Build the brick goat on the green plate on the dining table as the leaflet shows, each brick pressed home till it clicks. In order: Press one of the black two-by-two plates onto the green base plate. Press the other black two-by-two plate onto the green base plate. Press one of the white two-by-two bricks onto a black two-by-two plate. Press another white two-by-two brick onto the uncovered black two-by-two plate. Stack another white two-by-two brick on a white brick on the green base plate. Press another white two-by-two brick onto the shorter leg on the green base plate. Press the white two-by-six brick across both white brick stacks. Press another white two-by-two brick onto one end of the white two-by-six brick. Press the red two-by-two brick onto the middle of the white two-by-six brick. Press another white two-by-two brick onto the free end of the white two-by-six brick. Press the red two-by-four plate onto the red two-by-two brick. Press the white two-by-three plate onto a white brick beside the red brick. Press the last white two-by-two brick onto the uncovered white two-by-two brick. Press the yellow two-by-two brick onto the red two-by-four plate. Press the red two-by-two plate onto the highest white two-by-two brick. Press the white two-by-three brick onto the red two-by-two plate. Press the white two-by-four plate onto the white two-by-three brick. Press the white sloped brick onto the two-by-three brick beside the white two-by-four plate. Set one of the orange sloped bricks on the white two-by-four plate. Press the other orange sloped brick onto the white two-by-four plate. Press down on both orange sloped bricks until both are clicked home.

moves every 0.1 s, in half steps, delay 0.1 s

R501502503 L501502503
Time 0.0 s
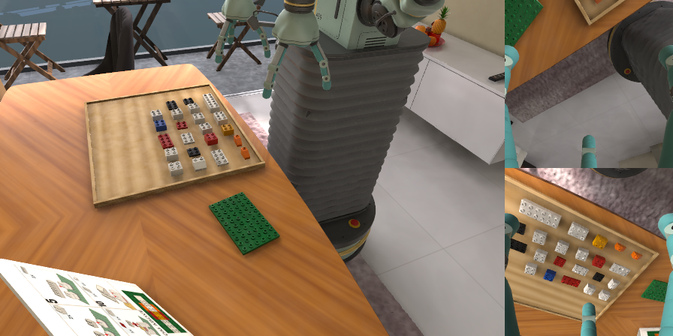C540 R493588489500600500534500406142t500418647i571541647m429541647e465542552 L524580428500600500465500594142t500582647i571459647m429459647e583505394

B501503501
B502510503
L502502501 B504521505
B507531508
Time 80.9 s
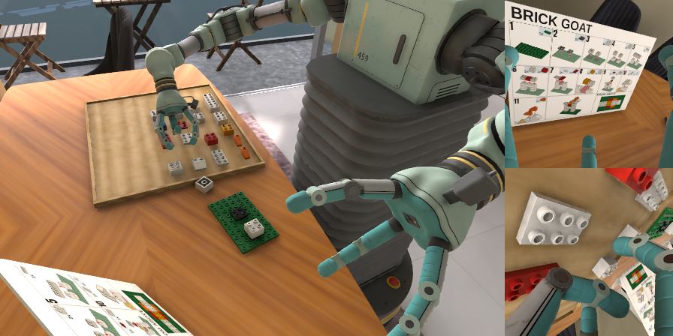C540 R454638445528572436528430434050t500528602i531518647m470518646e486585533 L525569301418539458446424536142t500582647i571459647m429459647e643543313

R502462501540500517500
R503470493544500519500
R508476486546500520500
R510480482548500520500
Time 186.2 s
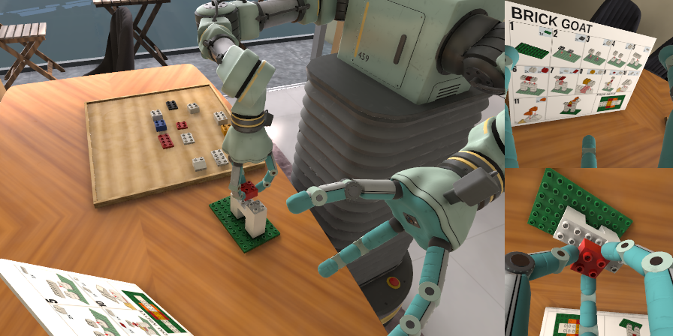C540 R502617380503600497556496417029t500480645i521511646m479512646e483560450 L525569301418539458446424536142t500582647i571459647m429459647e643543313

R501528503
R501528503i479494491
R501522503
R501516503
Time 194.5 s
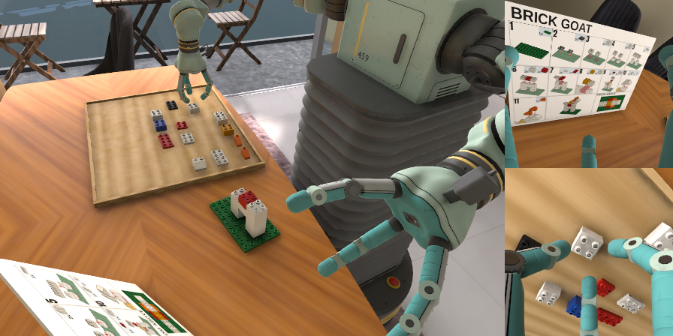C540 R457630497500600500550500413045t500470646i527515646m474516646e494559555 L525569301418539458446424536142t500582647i571459647m429459647e643543313

R500540500
R502542501
R502536501
R502530501e494502493
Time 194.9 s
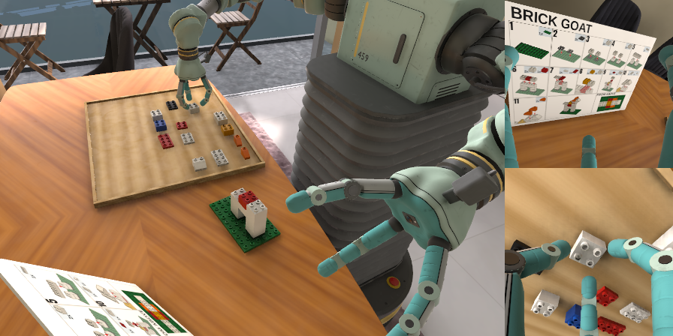C540 R456636497501600500550499413045t500470646i527515646m474516646e493561554 L525569301418539458446424536142t500582647i571459647m429459647e643543313

R502518501
hold
hold
hold
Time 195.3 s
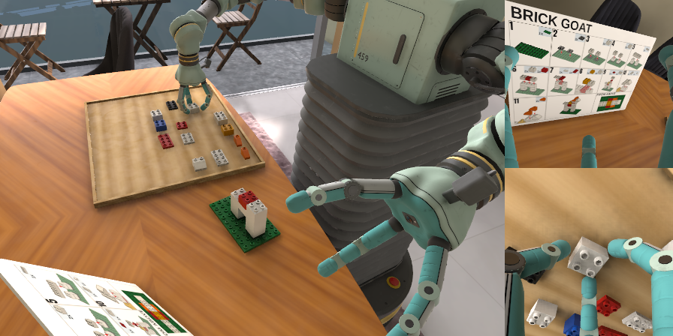C540 R456639497501600500550499413045t500470646i527515646m474516646e493562554 L525569301418539458446424536142t500582647i571459647m429459647e643543313

R502502501
hold
Rt500504500i496498500m503498500
hold
Ri496498500m503498500
Rt500504500i496498500m503498500
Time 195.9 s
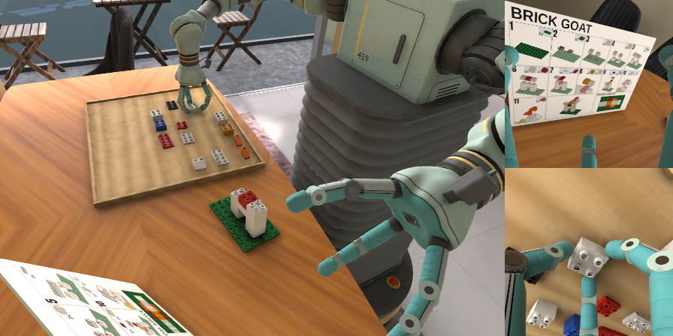C540 R456639497501600500550499413039t500474646i524514646m476514646e493562554 L525569301418539458446424536142t500582647i571459647m429459647e643543313

Ri496498500m503498500
Rt500504500i500499500m501499500
Rt500502499i496498498m504498498
Rt500507497i489494495m510494495
Rt500511495i482490491m517491492
Rt500512495
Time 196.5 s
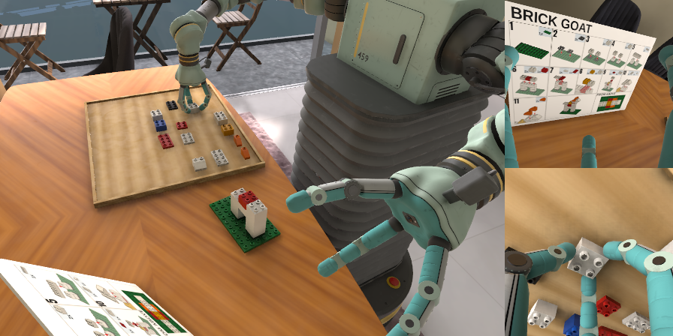C540 R456639497501600500550499413033t500476646i522512646m478512646e493562554 L525569301418539458446424536142t500582647i571459647m429459647e643543313

Ri483491492m517492493
hold
hold
R502484501
R503464497
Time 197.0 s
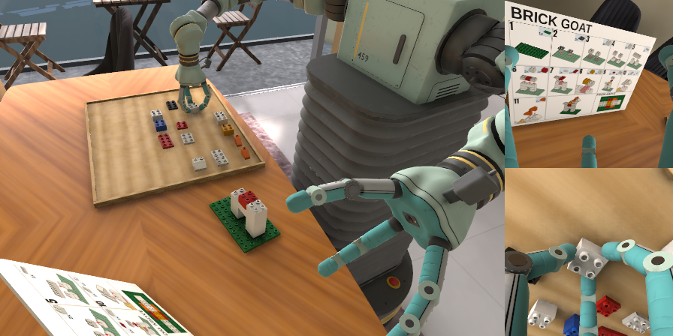C540 R456639497501600500550499413031t500478645i521512646m479512645e493562554 L525569301418539458446424536142t500582647i571459647m429459647e643543313

R510442476
R520434448
R533442412
R544456386502498501500
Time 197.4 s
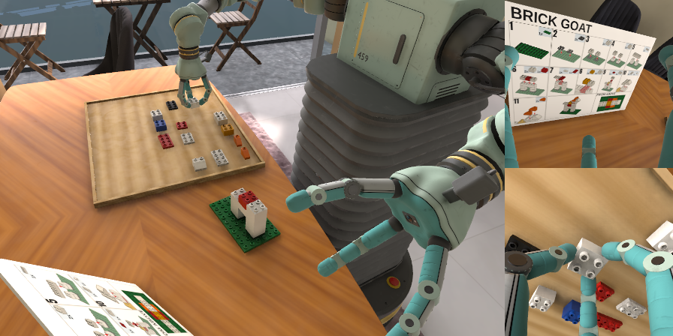C540 R457632494500600499550499413031t500478645i521512646m479512646e492560554 L525569301418539458446424536142t500582647i571459647m429459647e643543313

R551468370
R555476362
R555478361500498500500e439496389
R555478361498496499500
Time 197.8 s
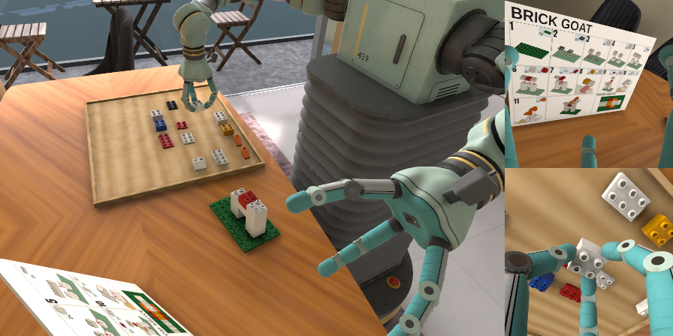C540 R464626475500600500551500414031t500478645i521512646m479512646e484560542 L525569301418539458446424536142t500582647i571459647m429459647e643543313

R555478361
R555480361500496500500
R555480361
R555480362500498500500
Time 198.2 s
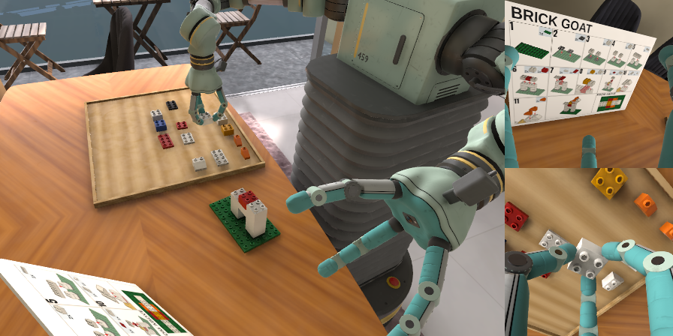C540 R473622452500600500552500415031t500478645i521512646m479512646e475560522 L525569301418539458446424536142t500582647i571459647m429459647e643544313

R555478362498498499500
R555478362498496499500i483493492
R555478361
R555480361
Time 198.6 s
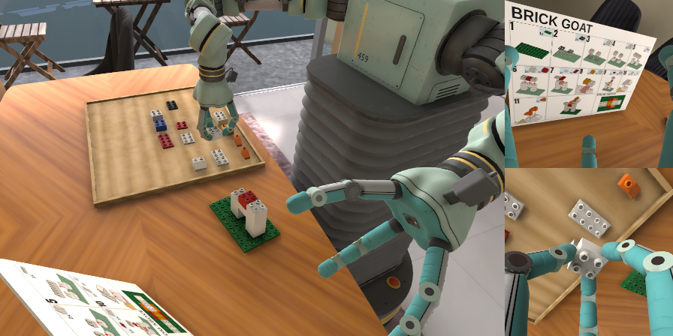C540 R481618429500600500553500415031t500478645i521512646m479512646e471560499 L525569301418539458446424536142t500582647i571459647m429459647e643544313

R555480362500498500500
R554480364
R553482371499498502500
R549486380m517493492
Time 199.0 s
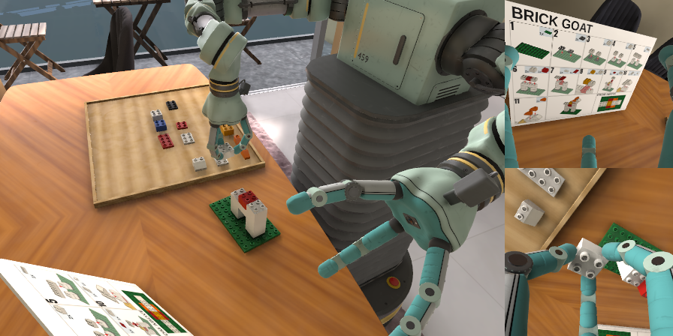C540 R490615407501600501554501416031t500478645i521512646m479512646e473558475 L525569301418539458446424536142t500582647i571459647m429459647e643544313

R541498398497498501500
R533510418
R522520449
R512524472
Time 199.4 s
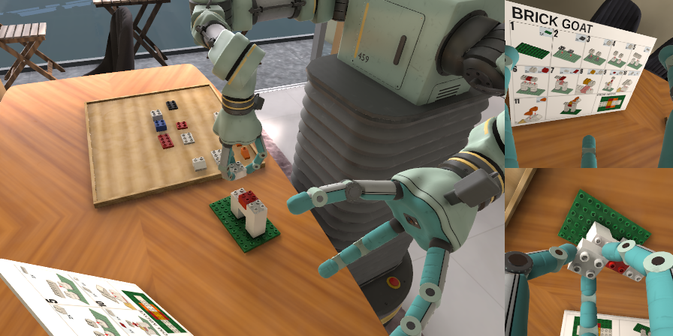C540 R496613390500600501555501417031t500478645i521512646m479512646e479557457 L525569301418539458446424536142t500582647i571459647m429459647e643543313

R506520492
hold
hold
hold
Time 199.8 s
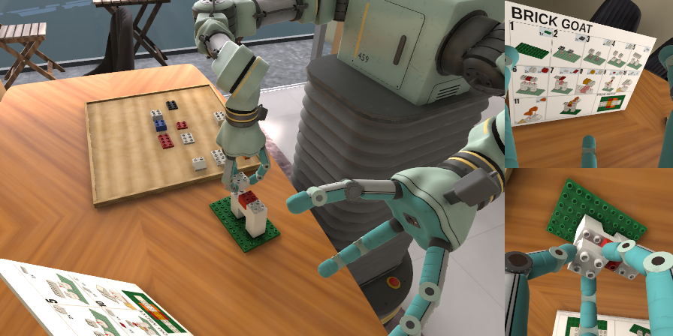C540 R498617385500600500555500417031t500478645i521512646m479512646e481559453 L525569301418539458446424536142t500582647i571459647m429459647e643543313

hold
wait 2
R499500506m518494492
hold
hold
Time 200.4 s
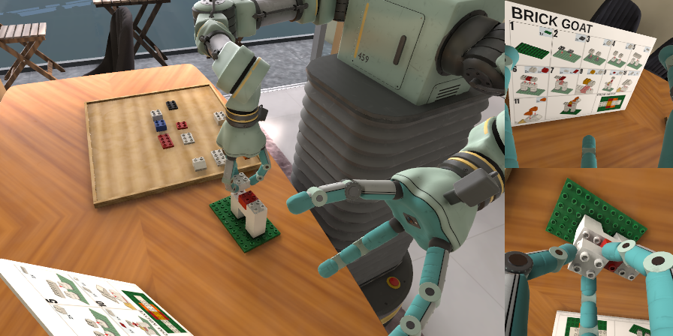C540 R498617385500600500555500417031t500478645i521512646m479512646e481559453 L525569301418539458446424536142t500582647i571459647m429459647e643543313

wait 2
R501504503
R500508504
R500518504
R500526504
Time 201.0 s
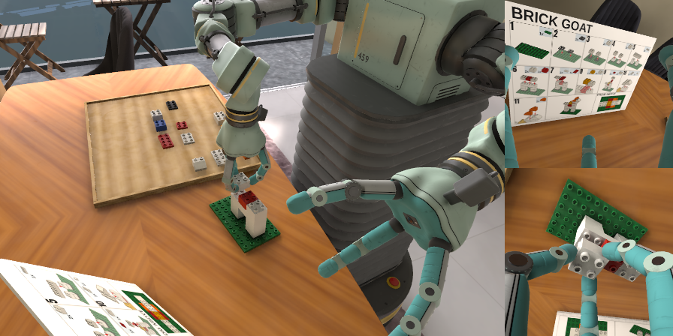C540 R498617385500600500555500417031t500478645i521512646m479513646e481559454 L525569301418539458446424536142t500582647i571459647m429459647e643543313

R501530503
R501532503i482493492
R501526503
hold
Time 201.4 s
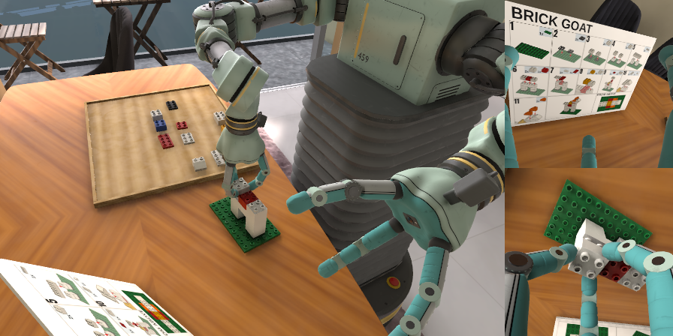C540 R498622385500600500555500417031t500478645i521512646m479513646e481562454 L525569301418539458446424536142t500582647i571459647m429459647e643543313

R502508501
R503506499
R506504501
R507506503
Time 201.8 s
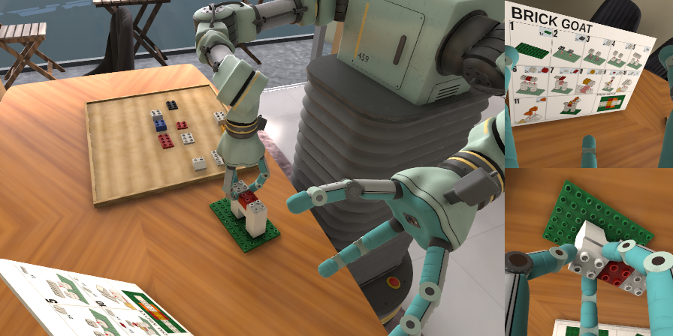C540 R498623385500600500555500417031t500478645i521512646m479513646e481564454 L525569301418539458446424536142t500582647i571459647m429459647e643543313

R505506504
R503510503
R499514502
R499520502
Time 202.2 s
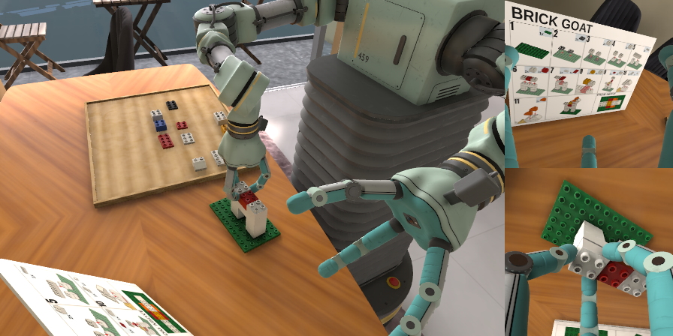C540 R499623385500600500555500417031t500478645i521512646m479513646e481564454 L525569301418539458446424536142t500582647i571459647m429459647e643543313

R501522503
R501522503i482494493
hold
hold
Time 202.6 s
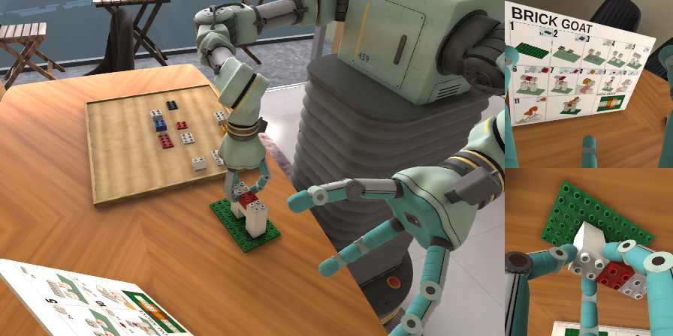C540 R499624385500600500555500417031t500479645i521512646m479513645e482565454 L525569301418539458446424536142t500582647i571459647m429459647e643543313

R501514503
R501510503
R501506503
R501504503
R501502503
hold
Ri481494492
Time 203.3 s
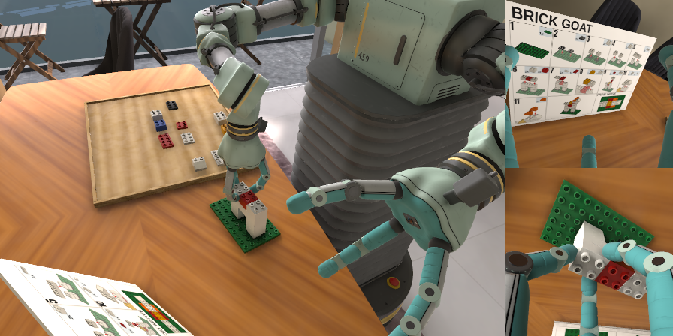C540 R499624385500600500555500417031t500479645i521513646m479513645e482564454 L525569301418539458446424536142t500582647i571459647m429459647e643543313

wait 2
Rt500505498i490497497m509496497
Rt500499500i500499500m501500500
Rt500498500i501501500m499501500
Rt500497500i502501500m498501500
Rt500497500i502502500m498502500
hold
Rm499501500
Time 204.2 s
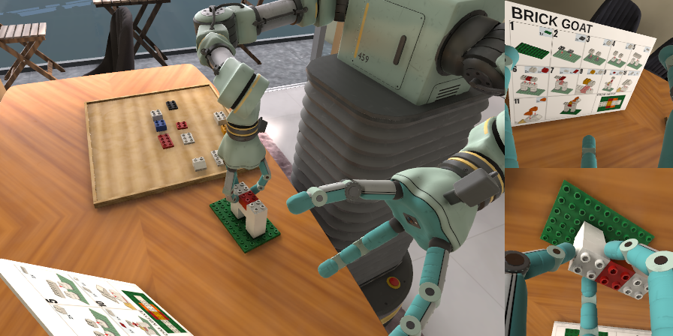C540 R499624385500600500555500417036t500476645i523513646m477514646e482564454 L525569301418539458446424536142t500582647i571459647m429459647e643543313

Rt500498500i501501500
Rt500497501i502501500m499500500
Rt500497501m498500500
Rt500497501m498500501
hold
R501494503
R501484503
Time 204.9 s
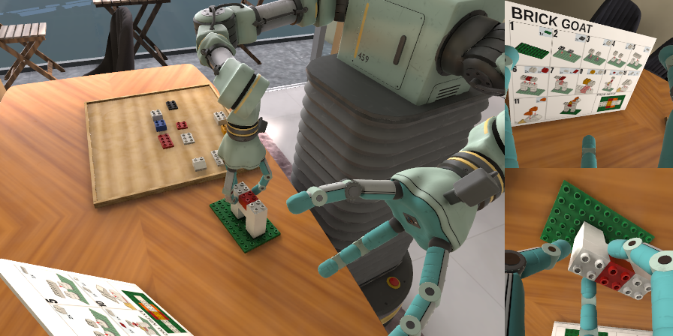C540 R499624385500600500555500417044t500470646i526515646m474515647e482564454 L525569301418539458446424536142t500582647i571459647m429459647e643543313

R501470503
R499460502
R499456502
R501460503
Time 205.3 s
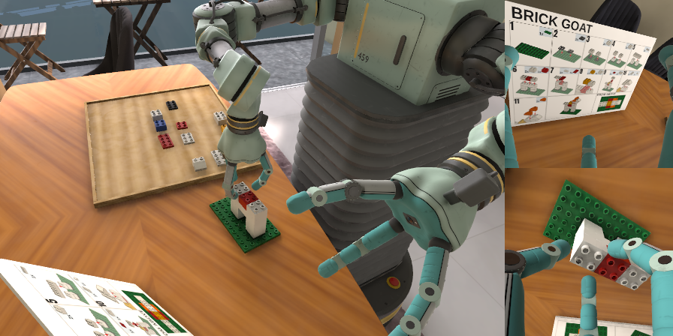C540 R499620385500600500555500417045t500470646i526516646m474515647e481562454 L525569301418539458446424536142t500582647i571459647m429459647e643543313

R501472503
R501484503
hold
hold
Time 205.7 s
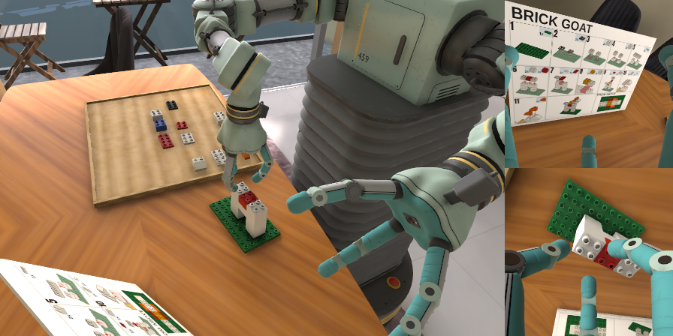C540 R499615385500600500555500417045t500470646i526516646m474515647e481558454 L525569301418539458446424536142t500582647i571459647m429459647e643543313

hold
Rt500499500
Rt500492503i507503503m494504502
Rt500477505i521512505m479512504
Rt500461503i535520502m465521502
Rt500456497i537522498m462522498
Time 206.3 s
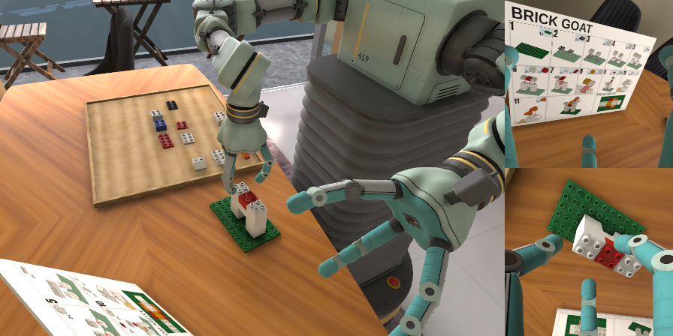C540 R499615385500600500555500417072t500455651i538522651m462522650e481558453 L525569301418539458446424536142t500582647i571459647m429459647e643543313

Rt500470495i527516495
Rt500485496i514508496m486508496
hold
hold
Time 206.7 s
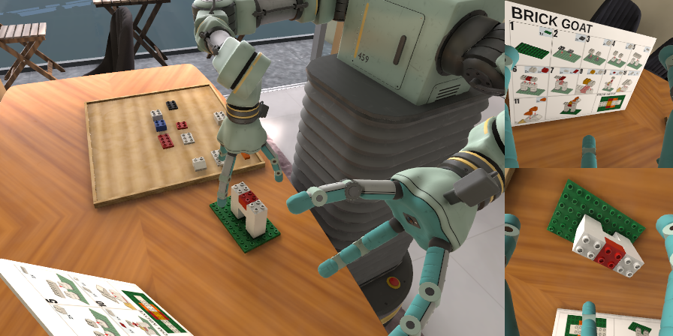C540 R499615385500600500555500417142t500418647i570540647m430540647e481558453 L525569301418539458446424536142t500582647i571459647m429459647e643543313

hold
R492492514500490500500t500506500i497498500m503498500
R480482526500478500500t500513500i490494500m510494500
R462480547500458500500i490494500m510494500
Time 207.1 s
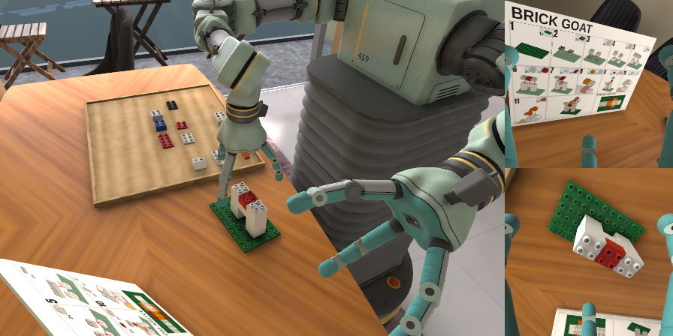C540 R498614386500600500557500418142t500421647i569540647m431540647e481558454 L525569301418539458446424536142t500582647i571459647m429459647e643543313

R447486562500440500500t500510499i491495499m509495499
R441496571500428500500t500506500i491495500m509495500
R441504571500420500500t500505500i490494500m509494500
R446508566500418500500t500505500i490494500m510494500
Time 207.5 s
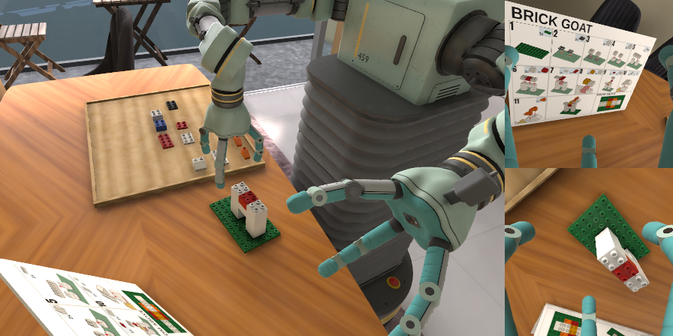C540 R490612395500600500580500440114t500434647i556532647m444533647e477553463 L525569301418539459446424536142t500582647i571459647m429459647e643543313

R449512563500418500500t500506500i490494500m510494500
R452514560500418500500t500507500i490494500m510495500
R453516558500418500500t500508500i490494500m510494500
R457518555500416500500t500508500i490494496m510494497
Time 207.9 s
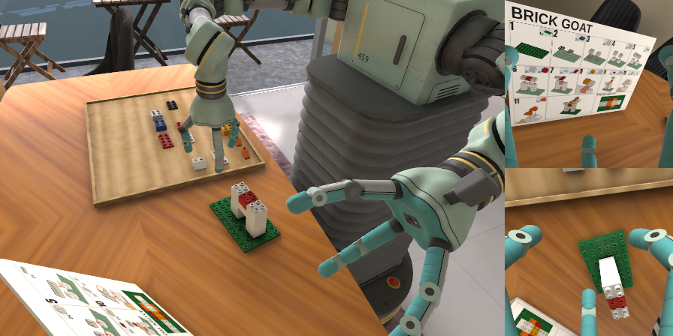C540 R482614405500600500598500482091t500441647i544525647m455526647e474551473 L525569301418539458446424536142t500582647i571459647m429459647e643544313

R457518554500416500500t500509500i490494492m510494493
R458518552500416500500t500509500i489494488m510494489
R457518554500418500500t500509498i490494489m511494488
R458518552500418500500t500512492i496498494m504498494
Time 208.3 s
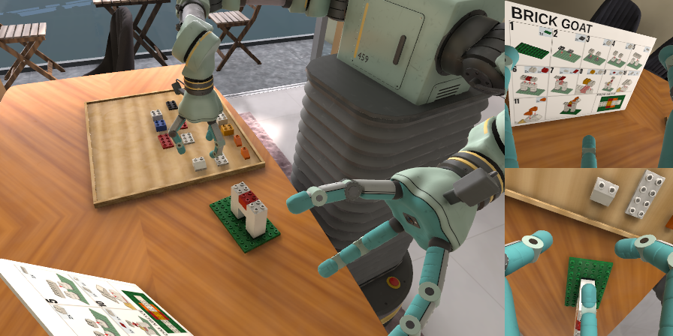C540 R475617413500600500596500528063t500452647i530517637m469518638e472549482 L525569301418539458446424536142t500582647i571459647m429459647e643544314

R458518552500418500500t500512489i497498497m503498496
R458518552500416500500t500513488m502499499
R456518551500416500500t500510496i496498497m504498497
R457518554500416500500t500509500i486492493m514492493
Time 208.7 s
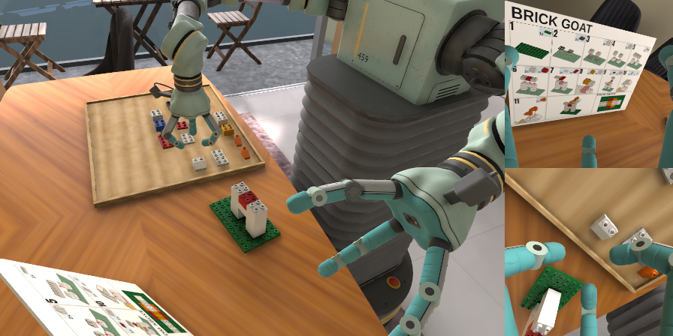C540 R468619421500600500574500568046t500468635i526515633m473515633e471548489 L525569301418539458446424536142t500582647i571459647m429459647e643544314

R457518554500418500500t500497502i500500501m501500500
R457520555500418500500t500498497i503502502m497501502
R454520556500418500500t500499497i504502502m497502502
R451522558500416500500t500501497i503502501m496502501
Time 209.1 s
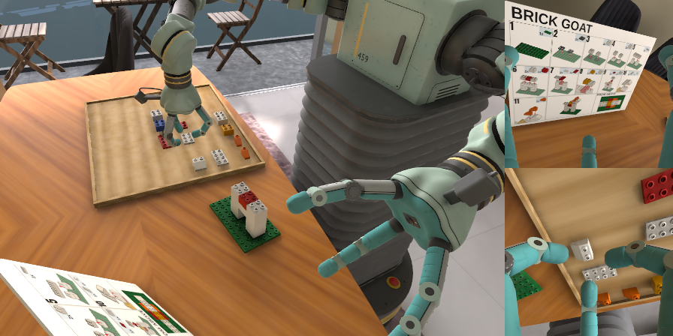C540 R461622429500600501536499593041t500469634i523513632m477513632e471547496 L525569301418539458446424536142t500582647i571459647m429459647e643544314

R450522561500416500500t500501499
R446524566500416500500
R444526570500418500500
R445530568500426500500
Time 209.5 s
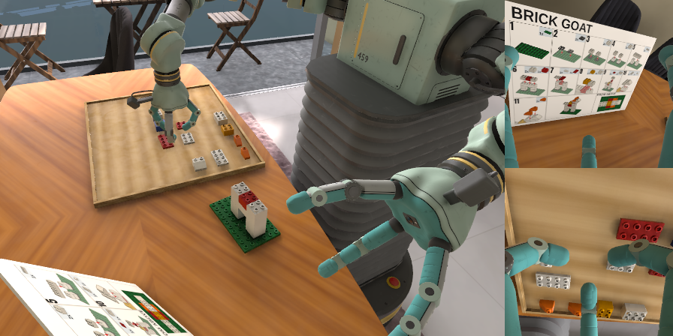C540 R452626438500600501491499600042t500470633i525514632m475515632e471547502 L525569301418539458446424536142t500582647i571459647m429459647e643544314

R450536561500438500500
R462538547500456500500
R475536533500474500500
hold
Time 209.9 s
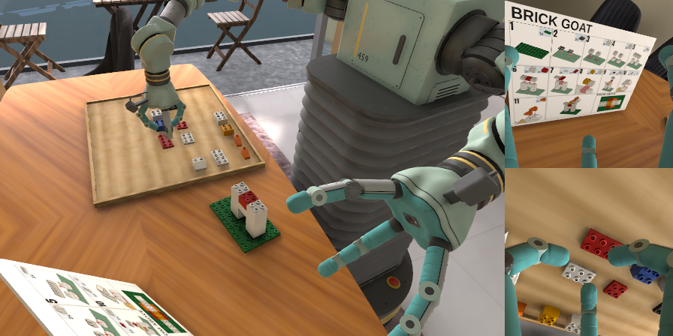C540 R445630447500600501461499592043t500470633i525514632m474515632e472549507 L525569301418539458446424536142t500582647i571459647m429459647e643544314

R496514509
hold
hold
hold
R503518503
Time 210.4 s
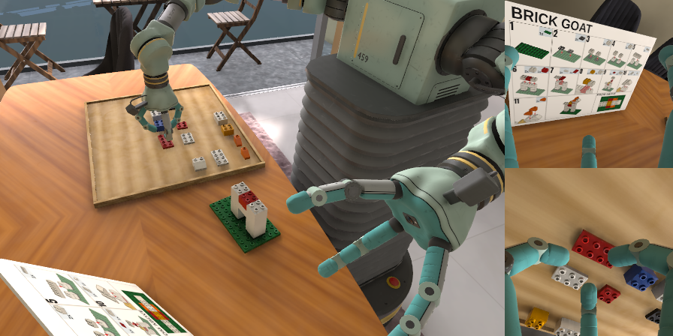C540 R443633449500600501456499590043t500470633i525514632m474515632e472550508 L525569301418539458446424536142t500582647i571459647m429459647e643544314

R503536503497500501500
R503550503
R503554503
R501546503
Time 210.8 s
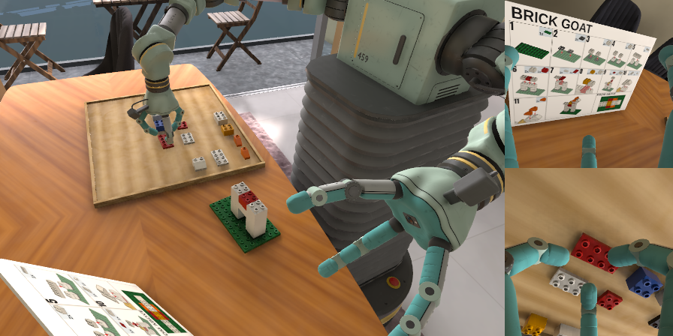C540 R444637449500600500456500590043t500470633i525514632m474515632e472553508 L525569301418539458446424536142t500582647i571459647m429459647e643544314

R502536501
R502522501
hold
hold
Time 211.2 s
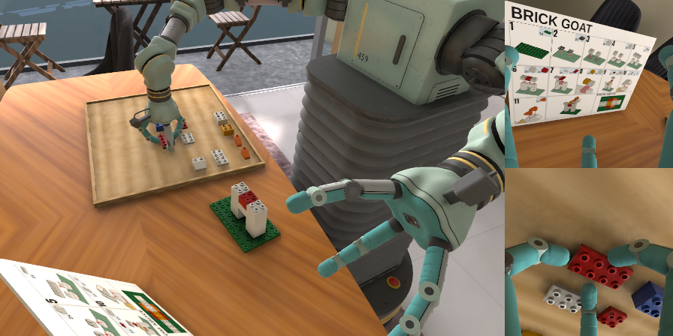C540 R444643449500600500456500590043t500470633i525514632m474515632e472557507 L525569301418539458446424536142t500582647i571459647m429459647e643544314

R501502503
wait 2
Rt500506500i496498500m504498500
hold
Ri496497500
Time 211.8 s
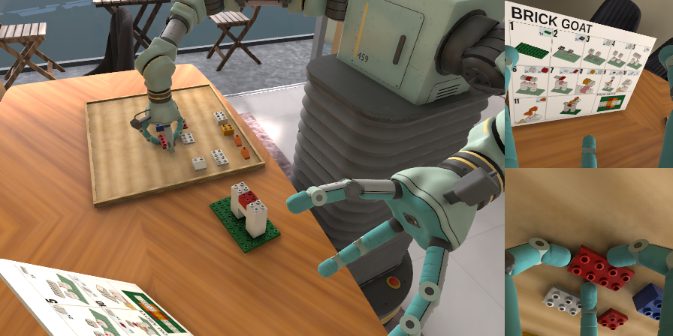C540 R444644449500600500456500590039t500473633i524514633m476514632e472557507 L525569301418539458446424536142t500582647i571459647m429459647e643544314

Rt500503500i496497500m504498500
Rt500502500i500499500m500500501
Rt500503500
Rt500499499i496499498m503499498
Rt500501498i494497497m506497497
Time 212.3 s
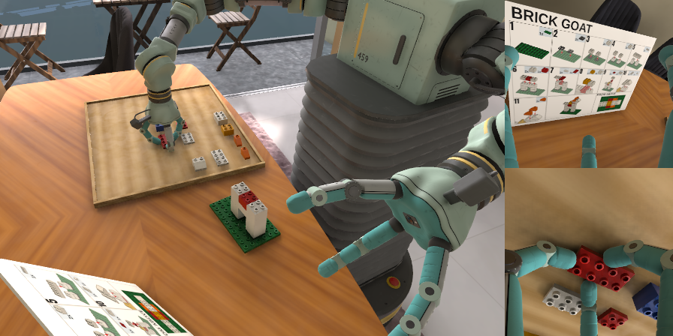C540 R444644449500600500456500590033t500478633i522512633m477513633e472557507 L525569301418539458446424536142t500582647i571459647m429459647e643544314

hold
Rt500502499i493497497m506497497
Rt500502499i492497496m507497496
Rt500503499m508497496
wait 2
R502482501
